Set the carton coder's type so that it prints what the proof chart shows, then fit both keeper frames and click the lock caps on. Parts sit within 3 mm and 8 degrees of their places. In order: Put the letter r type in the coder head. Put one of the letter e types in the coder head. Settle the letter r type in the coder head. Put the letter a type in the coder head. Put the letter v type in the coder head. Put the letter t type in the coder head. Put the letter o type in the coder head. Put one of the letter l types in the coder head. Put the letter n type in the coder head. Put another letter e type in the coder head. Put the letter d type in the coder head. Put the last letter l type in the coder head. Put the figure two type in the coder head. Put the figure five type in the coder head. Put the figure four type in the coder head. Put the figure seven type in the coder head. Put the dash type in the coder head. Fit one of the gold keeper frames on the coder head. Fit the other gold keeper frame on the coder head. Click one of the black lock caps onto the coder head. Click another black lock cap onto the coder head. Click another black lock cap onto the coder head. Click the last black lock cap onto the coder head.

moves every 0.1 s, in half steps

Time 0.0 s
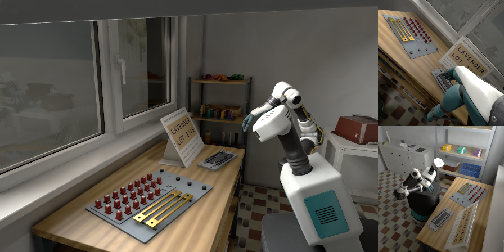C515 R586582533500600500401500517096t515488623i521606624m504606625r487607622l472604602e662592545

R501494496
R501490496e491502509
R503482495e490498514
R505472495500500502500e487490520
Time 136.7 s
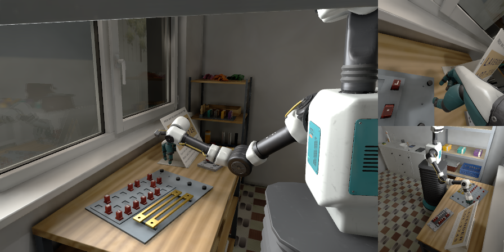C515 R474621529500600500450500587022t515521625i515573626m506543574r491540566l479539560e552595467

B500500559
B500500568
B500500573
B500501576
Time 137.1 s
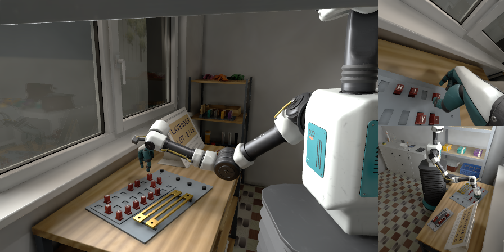C515 R448621504500600500435500576022t515521625i515573626m506543574r491540566l479539560e537595457

B500501573
B500500569
B500500559
B500500547
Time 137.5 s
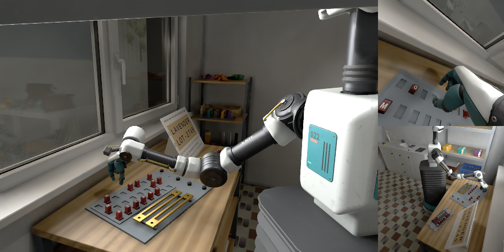C515 R426621472500600500422500562022t515521625i515573626m506543574r491540566l479539560e523595444

B500500532
B500500515
hold
hold
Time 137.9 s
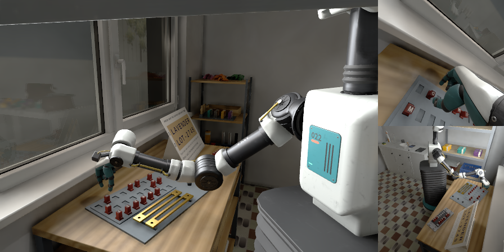C515 R421621462500600500418500557022t515521625i515573626m506543574r491540566l479539560e519595440

hold
hold
hold
R502506500
R500516500
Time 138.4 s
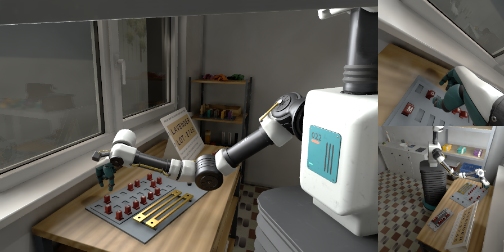C515 R421621463500600500418500557022t515521625i515573626m506543574r491540566l479539560e519595440

R500524500
R502520500
R502514500
R502510500
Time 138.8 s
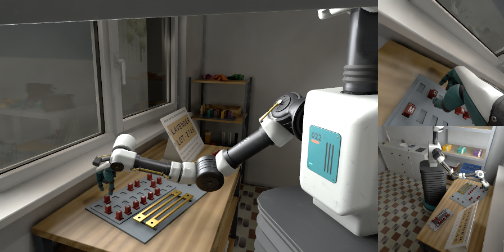C515 R421626463500600500418500557022t515521625i515573626m506543574r491540566l479539560e520596440

hold
hold
hold
R504512497t500506500i500493500
